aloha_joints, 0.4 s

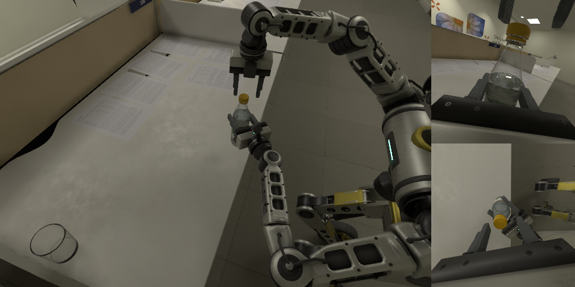R joints 129 2 -121 45 -44 101 115, 523 -61 1019, 0 -1 -100, -98 -19 0, 56. L joints 70 30 -83 105 157 26 95, 541 -72 908, 67 -74 7, -74 -67 1, 56. Torso joints 229. Camera 420 523 1442, 21 -63 -75, -94 -34 1
[1.215, 0.518, -1.440, 1.833, 2.735, 0.460, 1.653, 0.51, 2.254, 0.027, -2.112, 0.778, -0.765, 1.757, 2.008, 0.51, 0.229]

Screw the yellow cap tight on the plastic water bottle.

[1.154, 0.553, -1.387, 1.798, 2.663, 0.453, 1.671, 0.46, 2.388, 0.100, -2.118, 0.920, -0.700, 1.786, 2.055, 0.51, 0.229]
